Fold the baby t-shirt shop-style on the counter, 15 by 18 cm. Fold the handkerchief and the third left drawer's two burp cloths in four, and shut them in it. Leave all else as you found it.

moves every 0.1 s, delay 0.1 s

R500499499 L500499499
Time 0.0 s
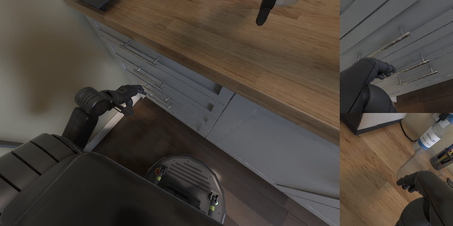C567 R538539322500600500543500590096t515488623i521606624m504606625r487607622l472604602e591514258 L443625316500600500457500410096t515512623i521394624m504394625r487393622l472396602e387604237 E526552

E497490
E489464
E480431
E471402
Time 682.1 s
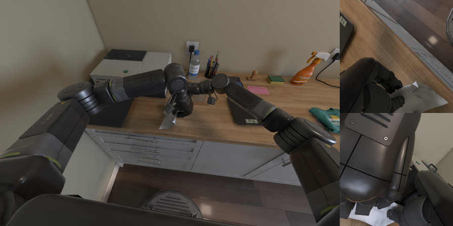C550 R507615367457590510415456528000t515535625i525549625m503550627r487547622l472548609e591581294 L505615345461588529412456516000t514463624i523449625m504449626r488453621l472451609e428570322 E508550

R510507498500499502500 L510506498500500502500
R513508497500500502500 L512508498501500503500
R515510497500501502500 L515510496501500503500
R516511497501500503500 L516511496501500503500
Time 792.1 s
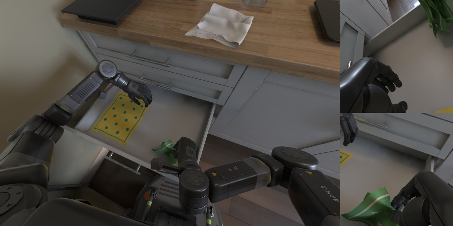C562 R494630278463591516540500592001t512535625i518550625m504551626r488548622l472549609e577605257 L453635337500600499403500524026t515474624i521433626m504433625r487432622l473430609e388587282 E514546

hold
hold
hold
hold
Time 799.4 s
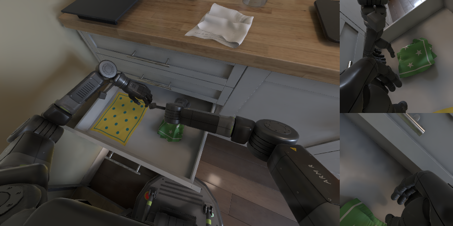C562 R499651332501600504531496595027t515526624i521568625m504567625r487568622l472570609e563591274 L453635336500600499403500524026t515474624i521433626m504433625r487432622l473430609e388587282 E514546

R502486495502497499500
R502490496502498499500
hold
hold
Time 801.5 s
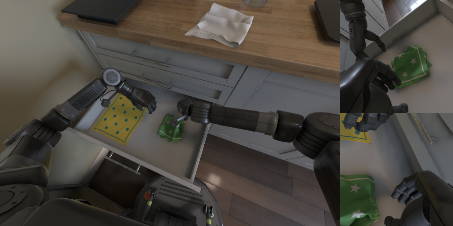C562 R504648325500600500459500591034t515522624i521571625m504571625r487572622l472574609e586580272 L458637327500600500404500528034t515478624i521429626m504429625r487428622l472426609e386588278 E514546

R501502496500483500500 L519507477500504500500
R501503496500483500500 L520507479500504500500
R500504496500483500500 L522507482500503500500
R501504497500484500500 L523507483
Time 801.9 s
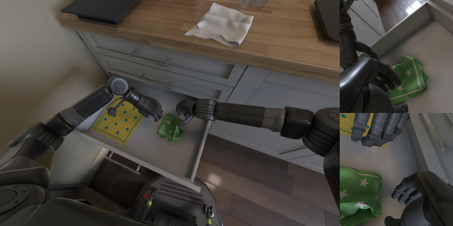C562 R505649323500600500436500577034t515522624i521571625m504571625r487572622l472574609e588574273 L467640317500600500406500534034t515478624i521429626m504429625r487428622l472426609e388592277 E514546

R500504497500483501500 L524508484500501500500
R500505496500483501500 L524508484
R501505497500485500500e494483509 L524509485500501500500
R501505497500487500500 L524509486
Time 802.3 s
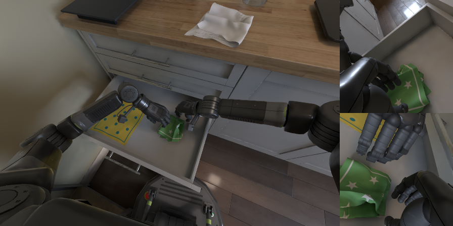C562 R505651322499600500420500560034t515522624i521571625m504571625r487572622l472574609e587569276 L476644311500600500406500535034t515478624i521429626m504429625r487428622l472426609e393597277 E514546

R500503498500489500500 L524509486500501500500
R500502498500492500500 L525509486
R500500499 L525509486501501500500
R500500498500498500500 L524510487501501500500
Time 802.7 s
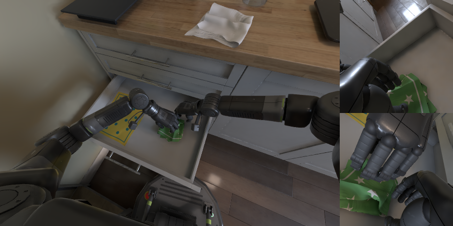C562 R505653322500600500413500549034t515522624i521571625m504571625r487572622l472574609e585566278 L486649305500600500407500536034t515478624i521429626m504429625r487428622l472426609e399602277 E514546

L523509488
L521508490500501500500
L516506492
L511505494
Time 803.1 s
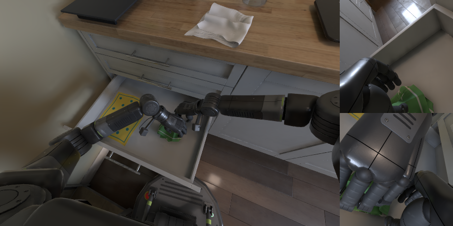C562 R505653322500600500412500548034t515522624i521571625m504571625r487572622l472574609e585566278 L493652301500600500407499537034t515478624i521429626m504429625r487428622l472426609e404605278 E514546

R500499499 L506502496
hold
hold
hold
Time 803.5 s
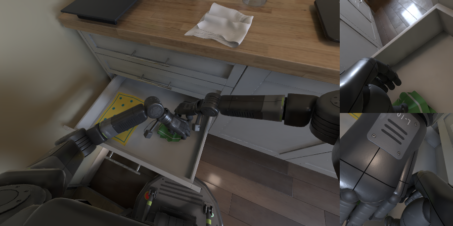C562 R505653322500600500412500548034t515522624i521571625m504571625r487572622l472574609e585566278 L497654300500600500407500537034t515478624i521429626m504429625r487428622l472426609e407606278 E514546

R500502499 L501502500
R500505499 L501505500
R500508499 L502508500
R500510500 L502509500
R500511500501501500500 L502510500500500499500
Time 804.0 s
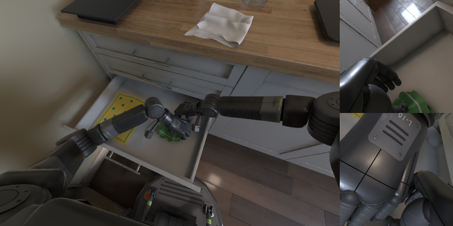C562 R504656322500600499412500548034t515522624i521571625m504571625r487572622l472574609e584568278 L497656300500600500407500537034t515478624i521429626m504429625r487428622l472426609e408607277 E514546

R500511499 L502510499
R500509499 L501509499
R500506500 L501506500
R500503499 L501503500
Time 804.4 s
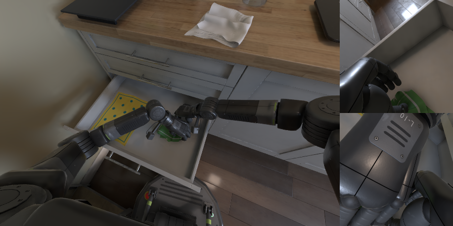C562 R504660322500600500413500549034t515522624i521571625m504571625r487572622l472574609e583571277 L498660300500600500407500537034t515478624i521429626m504429625r487428622l472426609e408608276 E514546

hold
hold
hold
R500502500 L500501500
R500507500 L500505500
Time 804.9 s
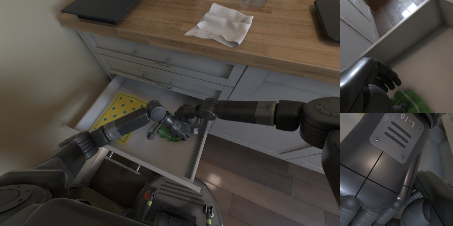C562 R504661322500600500413500549034t515522624i521571625m504571625r487572622l472574609e583572277 L498661300500600500407500537034t515478624i521429626m504429625r487428622l472426609e409609276 E514546

R500511499 L500507499
R500511499 L500506499
R500509499
hold
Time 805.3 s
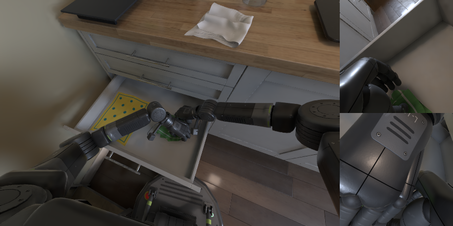C562 R504665322500600500413500549034t515522624i521571625m504571625r487572622l472574609e581574277 L498664300500600500407500537034t515478624i521429626m504429625r487428622l472426609e409609276 E514546

hold
L501500499
Ri501502501 L501501499
L500501499
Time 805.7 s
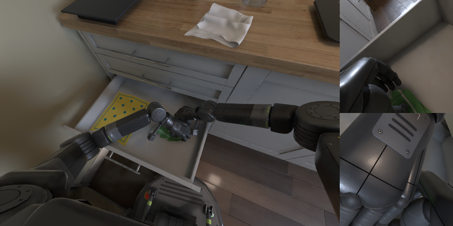C562 R504666322499600501413499549033t515522624i521570625m504571625r487572622l472574609e581575277 L498664300500600500407500537034t515478624i521429626m504429625r487428622l472426609e409609276 E514546

L500501500
Ri500503501
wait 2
Rt500505500i500496500m500495500r500495500l500495500 Lt500495500i500506500m500505500r500505500l500505500
Ri500495500
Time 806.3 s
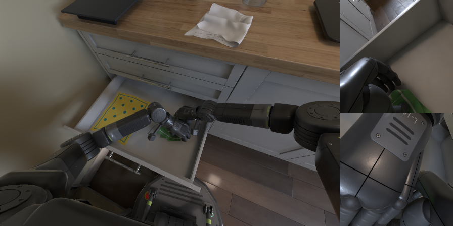C562 R504666322499600501413499549033t515522624i521570625m504571625r487572622l472574609e581575277 L498665300500600500407500537034t515478624i521429626m504429625r487428622l472426609e409609276 E514546

Ri500495500m500495500r500495500l500495500 Lt500495500i500506500m500505500r500505500l500505500
Rt500504500i500495500m500495500r500495500l500495500 Lt500496500i500506500m500505500r500506500l500505500
Rt500504500i500495500m500495500r500495500l500495500 L500500499t500496500i500506500m500505500l500505500
Ri500495500m500495500r500495500l501495500 Lt500496500i500506500m500505500r500506500l500505500
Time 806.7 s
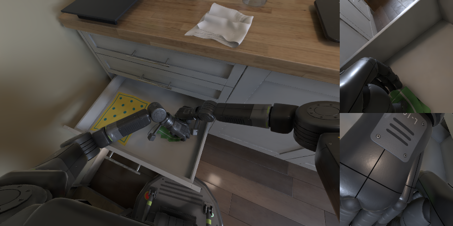C562 R504666322499600501413499549022t515528624i521565625m504564625r487565622l472567609e581575277 L498665300500600500407500537021t515472624i521437626m504436625r487436622l472433609e409609276 E514546

Rt500504500i500495500m500495500r500495500l501494500 L500501499t500496500i500506500m500505500r500506500l500505500
Rt500504500i500495500m500495500r500495500l500495500 Lt500496500i500506500m500505500r500506500l500505500
Rt500504500i500494500m500494500r500495500l500495500 L500501499t500495500i500506500m500505500r500506500l500505500
Rt500504500i500494500m500494500r500495500l500495500 Lt500495500i500507499m500505500r500506500l500505500
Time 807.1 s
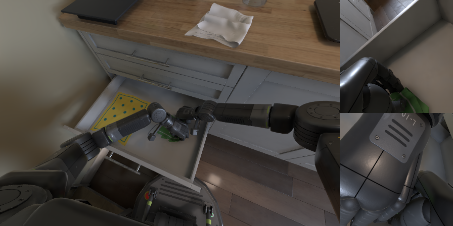C562 R504666322499600501413499549012t515532624i521560626m504558626r487558622l472560609e581575277 L498665300500600500407500537010t515468624i521445626m504442625r487443622l472440609e409610275 E514546

R502502498t500505500i500493500m500494500r500495500l500495500 Lt500494500i500507499m500505500r500506500l500505500
Rt500506500i500492500m500494500r500494500l500495500 L500501500t500493500i500507499m500505500r500506500l501506500
R502502498t500507500i500498499m500494500r500494500l500495500 Lt500493500m500506500r500506499l501506500
Rt500508499i500499498m500494499r500494500l500494500 L500502499t500497499m500506500l501506500
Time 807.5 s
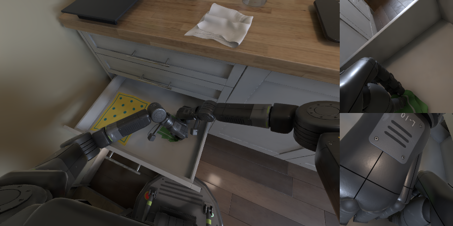C562 R504665323499600501413499549004t515534625i521555627m503551626r487552622l472554609e581575277 L498665301500600500407500537003t515466626i522450626m504447626r487450622l472446609e409610276 E514546

Rt501506499i500496499m501498499 L500502499t500490498i499504499m501503499
Rt501514496i500487496m501495498 L500501499t501481494i499509497m501504497
Rt502522492i499483494m501493496 Lt502473491i498513495m501506496
Rt503527489i498482493m501491495 Lt502471489i498515494m500507496
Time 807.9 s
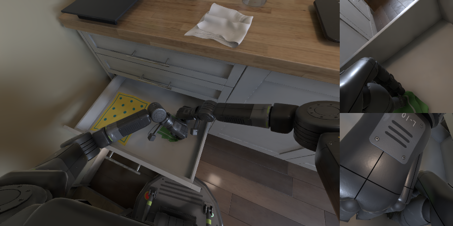C562 R504666322499600500413499549000t515536626i522551626m504550627r487547622l472549609e581575277 L498665300500600500407500537000t515465626i522451625m504448626r487453622l473451609e409610276 E514546

R501501499
hold
hold
hold
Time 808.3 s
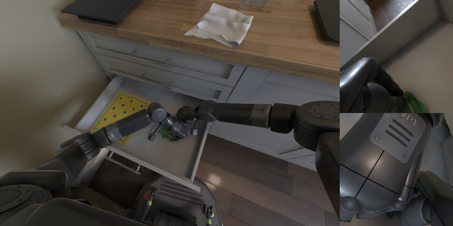C562 R504666322499600500413499549000t514536625i520550625m504550626r487547622l472549609e581575277 L498665300501600500407500537000t513464626i517450625m503449626r487453621l473451609e409610276 E514546

L499502500
hold
hold
L500501499
R501502499
hold
hold
R501501499 L499502500
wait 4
R501497499 L500497499
R501493499 L499493499
R501487499 L500487500
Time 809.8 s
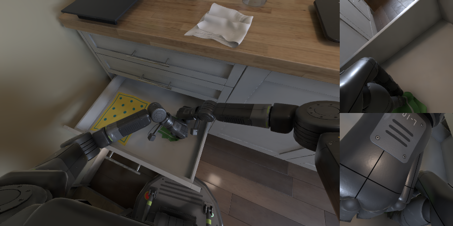C562 R504665322500600500413500549000t514536625i520550625m504550626r487547622l472549609e581574277 L498665300500600500407500537000t513464626i517450625m503449626r487453621l473451609e409610276 E514546

R500482499 L500483500
R500481499 L500481499
R500482499 L500482499
R500484499 L500484499
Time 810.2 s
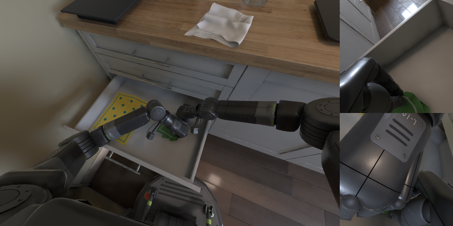C562 R504659322500600500413500549000t514536625i520550625m504551627r487547622l472549609e584570277 L498658300501600500407500537000t513464626i517450625m503449626r487453621l473451609e408608277 E514546

R500488499 L500488499
R500492499 L500493499
L500497500
hold
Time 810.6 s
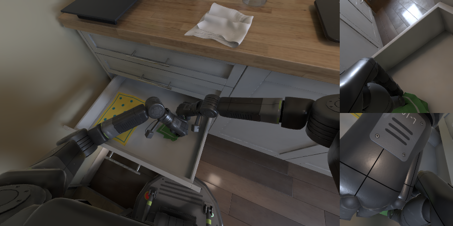C562 R504655322500600500413500549000t514536625i520550625m504551627r487547622l472549609e585569277 L498654300500600500407500537000t513464626i517450625m503449626r487453621l473451609e407607278 E514546

hold
L501499499
hold
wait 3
R499494499 L500495499
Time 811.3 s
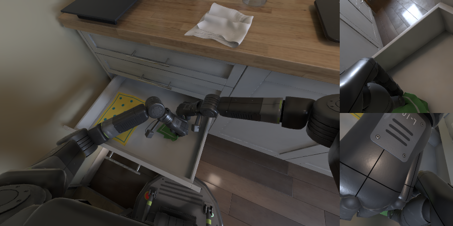C562 R504655322500600500413500549000t514536625i520550625m504551627r487547622l472549609e585568277 L498654300500600500407500537000t513464626i517450625m503449626r487453621l473451609e408607278 E514546

R498489499 L499491499
R497485500500501500500 L496486500500501500500
R496484500500502500500e499490503 L494485500
R494483501 L492484502500502500500
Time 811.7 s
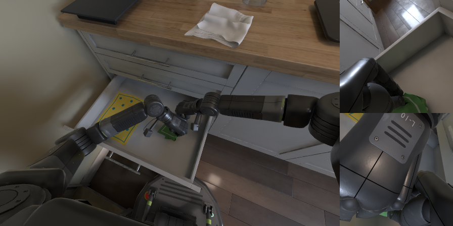C562 R503650322500600500413500550000t514536625i520550625m504551627r487547622l472549609e586566278 L496650300501600500408501538000t513464626i517450625m503449626r487453621l473451609e406605279 E514546

R491483501500502500500 L490483502500502500500
R489484501500502500500 L488483503500502500500
R488484503500502500500 L488484504500502500500
R488484503500502500500 L486485504500502501500
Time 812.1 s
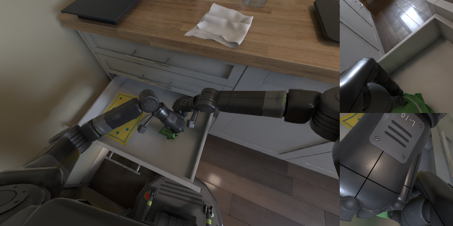C562 R499644323500600500415500552000t514536625i520550625m504551627r487547622l472549609e584563280 L492644302501600500409501541000t513464626i517450625m503449626r487453621l473451609e403602280 E514546

R487485503500502500500 L486485504500502501500
R486485504501502500500 L485486505500502500500
R485485505501502500500 L484486504500502500500
R486486505500502500500 L483486505500502500500
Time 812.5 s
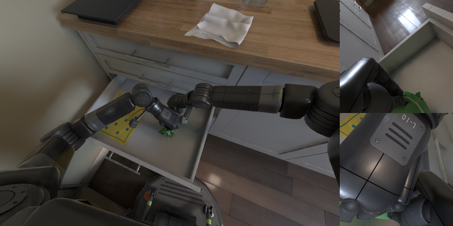C562 R494638325500600501416500554000t514536625i520550625m504551627r487547622l472549609e580561281 L486638304500600500410500543000t513464626i517450625m503449626r487453621l473451609e398598281 E514546

R484486504500502500500 L483486505500502500500
R485488504500502500500 L484488505500502500500
R486489504e487494506 L485489505500502500500
R489491503500501500500 L488491504
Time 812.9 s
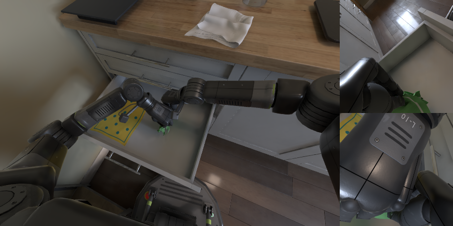C562 R488634327500600500417500556000t514536625i520550625m504551627r487547622l472549609e575559284 L479634306501600500411501546000t513464626i517450625m503449626r487453621l473451609e394595281 E514546

R492492502 L491493502500501501500
L496495501
hold
R500499499
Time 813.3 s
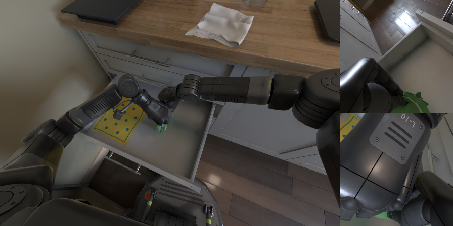C562 R485632328500600500418500557000t514536625i520550625m504551627r487547622l472549609e574558285 L477632307500600500412500547000t513464626i517450625m503449626r487453621l473451609e393593281 E514546

hold
hold
hold
hold
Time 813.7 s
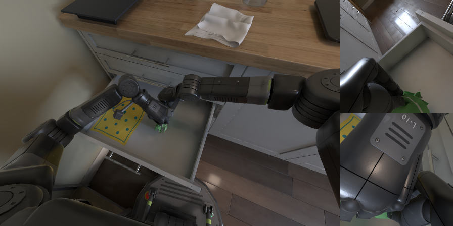C562 R485632328500600500418500557000t514536625i520550625m504551627r487547622l472549609e573558285 L477632307500600500411500547000t513464626i517450625m503449626r487453621l473451609e393593281 E514546

hold
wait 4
L499499497
L498499495
L498499494
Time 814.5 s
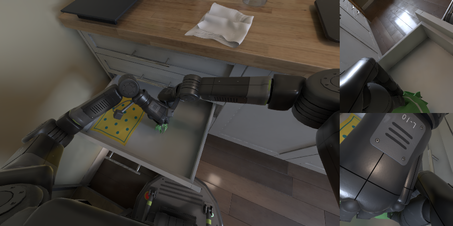C562 R485632328500600500418500557000t514536625i520550625m504551627r487547622l472549609e573558285 L477632306500600500412500547000t513464626i517450625m503449626r487453621l473451609e392593280 E514546

L498499494
L499499496
hold
hold
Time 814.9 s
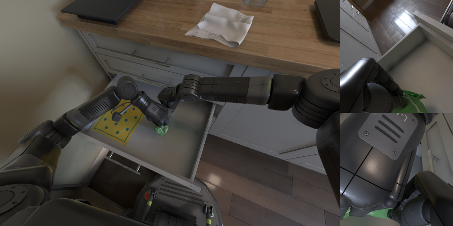C562 R485632328500600500418500557000t514536625i520550625m504551627r487547622l472549609e573558285 L476632305500600500411500547000t513464626i517450625m503449626r487453621l473451609e391593279 E514546

hold
hold
hold
hold
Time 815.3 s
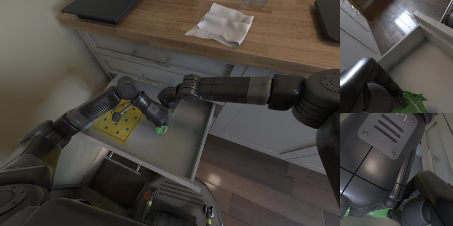C562 R485632328500600500418500557000t514536625i520550625m504551627r487547622l472549609e573558285 L476632305500600500411500547000t513464626i517450625m503449626r487453621l473451609e391593279 E514546

L500499497
L499499495
L498499494
L498499494
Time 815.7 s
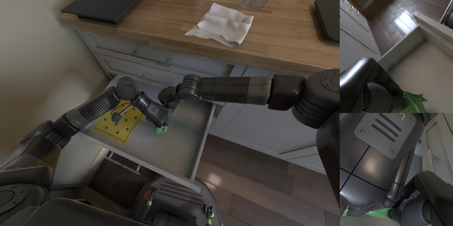C562 R485632328500600500418500557000t514536625i520550625m504551627r487547622l472549609e573558285 L476632304500600500411500547000t513464626i517450625m503449626r487453621l473451609e390593279 E514546

hold
L499499497
hold
hold
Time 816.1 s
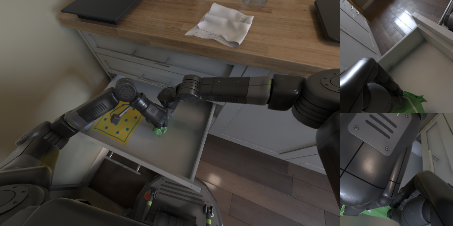C562 R485632328500600500418500557000t514536625i520550625m504551627r487547622l472549609e573558285 L475632303500600500411500546000t513464626i517450625m503449626r487453621l473451609e390592278 E514546

hold
hold
hold
hold
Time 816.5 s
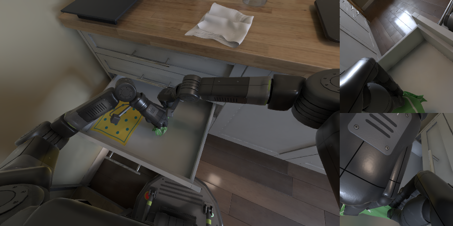C562 R485632328500600500418500557000t514536625i520550625m504551627r487547622l472549609e573558285 L475632303500600500411500547000t513464626i517450625m503449626r487453621l473451609e390592278 E514546

hold
R493499504 L492499503
R488499506 L488499506
R505499499 L504500498
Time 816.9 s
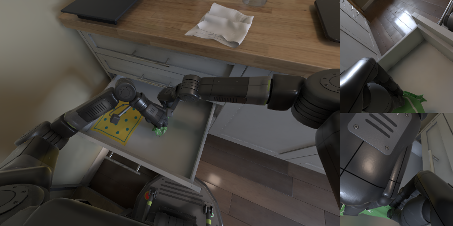C562 R483632329500600500418500557000t514536625i520550625m504551627r487547622l472549609e570558285 L473632304500600500412500547000t513464626i517450625m503449626r487453621l473451609e388591278 E514546

R525499490 L524499488
R520498492e517497495 L518498491
R497498502e494498502 L496498501500500500500
R480498509e479500507 L479499508
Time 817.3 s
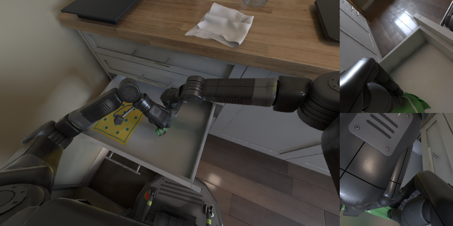C562 R488632327500600500418500557000t514536625i520550625m504551627r487547622l472549609e576558284 L478632302500600500412500547000t513464626i517450625m503449626r487453621l473451609e392594279 E514546

R481499508e481502505 L479500507
R505499498e504500498 L503500497
R526498489e525497492 L525498488
R520499492e517499495 L519498491
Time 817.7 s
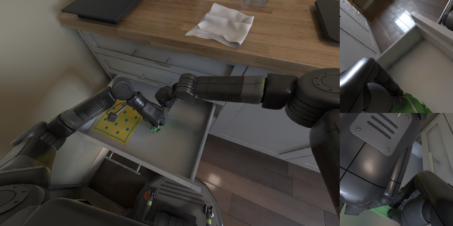C562 R485632328500600500418500557000t514536625i520550625m504551627r487547622l472549609e575558284 L475632304501600500412501547000t513464626i517450625m503449626r487453621l473451609e392593279 E514546

R499499501e497501501 L497499500
R489499504e489501504 L488499504
L493499501
hold
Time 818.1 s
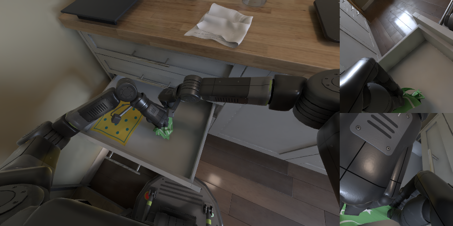C562 R485632328500600500418500557000t514536625i520550625m504551627r487547622l472549609e574558285 L475632303501600500412501547000t513464626i517450625m503449626r487453621l473451609e390593278 E514546

hold
hold
hold
hold
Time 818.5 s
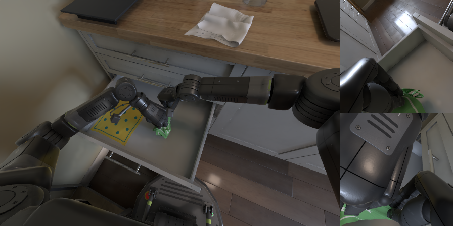C562 R485632328500600500418500557000t514536625i520550625m504551627r487547622l472549609e573558285 L475632303501600500412500547000t513464626i517450625m503449626r487453621l473451609e390593278 E514546

hold
hold
hold
hold
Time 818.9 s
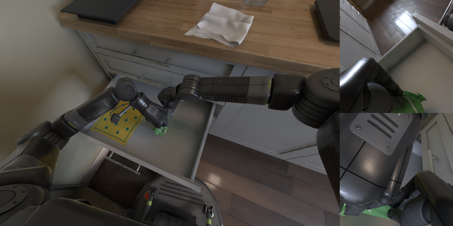C562 R485632328500600500418500557000t514536625i520550625m504551627r487547622l472549609e573558285 L475632303501600500412501547000t513464626i517450625m503449626r487453621l473451609e390593278 E514546

hold
hold
hold
hold
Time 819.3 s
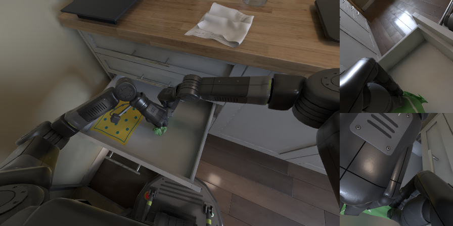C562 R485632328500600500418500557000t514536625i520550625m504551627r487547622l472549609e573558285 L475632303501600500412501547000t513464626i517450625m503449626r487453621l473451609e390593278 E514546

hold
hold
hold
hold
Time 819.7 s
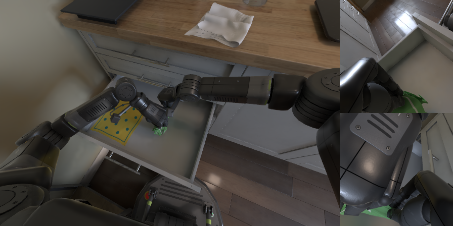C562 R485632328500600500418500557000t514536625i520550625m504551627r487547622l472549609e573558285 L475632303501600500412501547000t513464626i517450625m503449626r487453621l473451609e390593278 E514546

hold
hold
hold
hold
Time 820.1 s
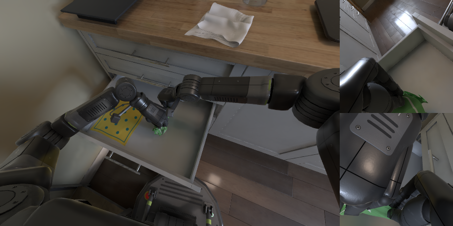C562 R485632328500600500418500557000t514536625i520550625m504551627r487547622l472549609e573558285 L475632303501600500412501547000t513464626i517450625m503449626r487453621l473451609e390593278 E514546

hold
hold
hold
hold
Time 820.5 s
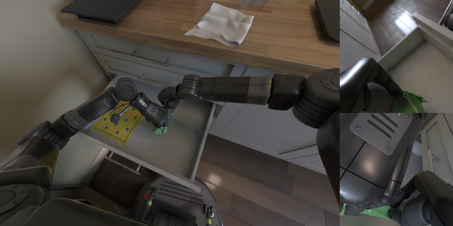C562 R485632328500600500418500557000t514536625i520550625m504551627r487547622l472549609e573558285 L475632303501600500412501547000t513464626i517450625m503449626r487453621l473451609e390593278 E514546

hold
hold
hold
hold
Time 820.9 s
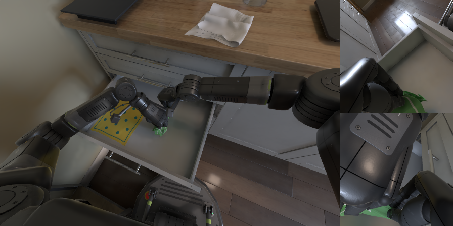C562 R485632328500600500418500557000t514536625i520550625m504551627r487547622l472549609e573558285 L475632303501600500412501547000t513464626i517450625m503449626r487453621l473451609e390593278 E514546

hold
hold
hold
hold
